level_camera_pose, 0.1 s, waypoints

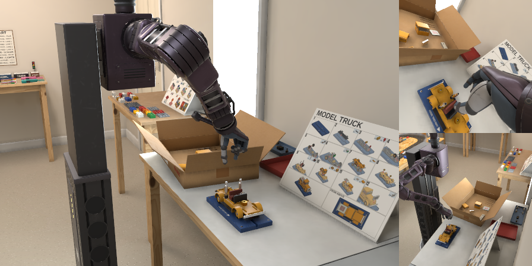R 88 407 1126, -6 100 1, 67 3 74, 24, tips 12 14 104, 13 64 105, 5 37 62, -9 34 56, -18 33 50. Base. Camera 575, 0 28 96, 100 1 0
R522602531494600501567503574024t500500500i500500500m500500500r500500500l500500500 B500500500

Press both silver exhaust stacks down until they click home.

R523606531498600502577500564023m500499499r500500499l501500500
